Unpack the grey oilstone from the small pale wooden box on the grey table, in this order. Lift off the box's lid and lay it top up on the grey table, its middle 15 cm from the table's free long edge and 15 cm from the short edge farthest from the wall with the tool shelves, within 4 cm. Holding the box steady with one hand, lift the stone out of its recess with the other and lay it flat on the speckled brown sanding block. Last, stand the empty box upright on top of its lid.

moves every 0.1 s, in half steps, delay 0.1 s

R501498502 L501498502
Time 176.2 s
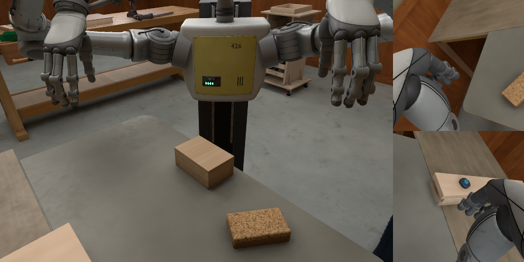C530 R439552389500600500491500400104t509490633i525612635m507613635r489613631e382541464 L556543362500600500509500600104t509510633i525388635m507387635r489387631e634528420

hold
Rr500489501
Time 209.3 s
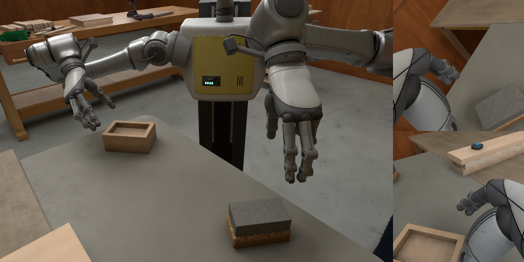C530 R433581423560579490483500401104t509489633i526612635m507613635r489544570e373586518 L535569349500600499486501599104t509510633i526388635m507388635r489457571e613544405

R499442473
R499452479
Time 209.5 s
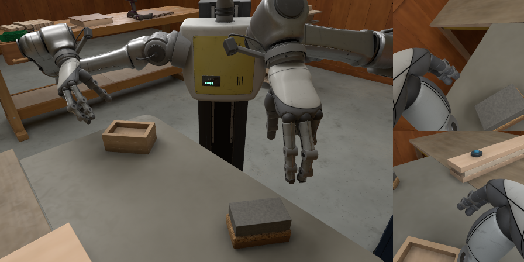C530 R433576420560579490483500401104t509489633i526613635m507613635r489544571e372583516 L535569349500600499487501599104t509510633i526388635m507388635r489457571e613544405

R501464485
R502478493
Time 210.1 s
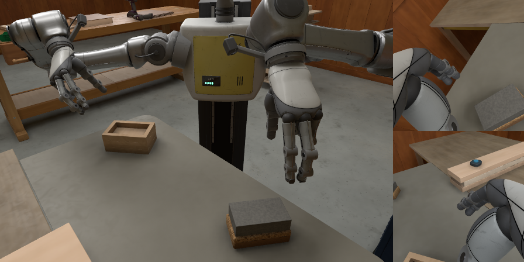C530 R432569416561579490483500401104t509489633i526613635m507613635r489544571e371576511 L535568349500600499487501599104t509510633i526388635m507388635r489457571e613544405

R503498501
hold
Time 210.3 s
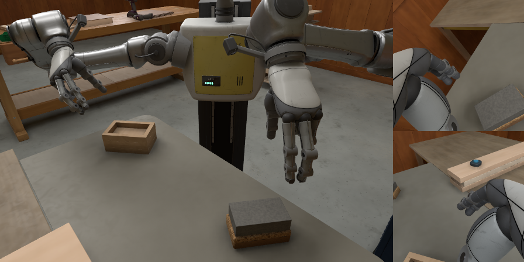C530 R432569416561579489483500401104t509489633i526613635m507613635r489544571e371576511 L535568349500600499487501599104t509510633i526388635m507388635r489457571e613544405

hold
hold
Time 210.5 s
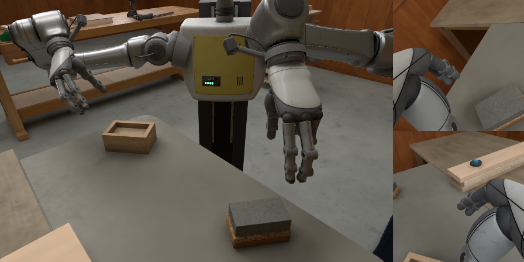C530 R432569416561579489483500401104t509489633i526613635m507613635r489544571e371576511 L535569349500600499487501599104t509510633i526388635m507388635r489457571e613544405

hold
hold
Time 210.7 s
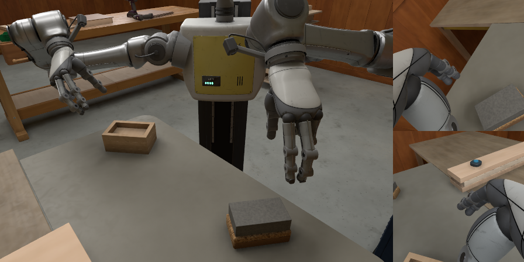C530 R432569416561579489483500401104t509489633i526613635m507613635r489544571e371576511 L535569349500600499487501599104t509510633i526388635m507388635r489457571e613544405

done
